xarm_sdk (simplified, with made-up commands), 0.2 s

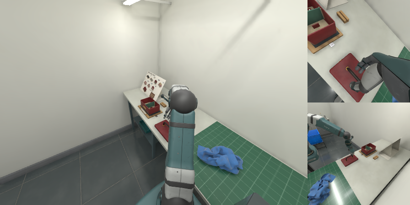R 493 -313 140, 0 56 -83, 10 -83 -55, 37, tips 15 21 124, 24 73 125, 6 73 125. Base. Head -33 35. Camera 14 125 733, 69 -45 -57, -54 -84 0
arm.set_servo_cartesian([492.6, -313.2, 139.7, -146.3, -3.4, 5.0])
arm.set_gripper_position(331)
arm.move_thumb(14.9, 21.0, 123.8)
arm.move_index(23.8, 73.4, 125.4)
arm.move_middle(6.4, 73.4, 125.0)
base.move(0.0, 0.0, 0.0)
head.move(-32.9, 34.7)

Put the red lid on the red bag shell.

arm.set_servo_cartesian([470.9, -312.1, 134.2, -143.9, -1.1, -2.3])
arm.set_gripper_position(333)
arm.move_thumb(15.0, 20.7, 123.8)
arm.move_index(23.7, 72.9, 125.3)
arm.move_middle(6.3, 73.0, 125.0)
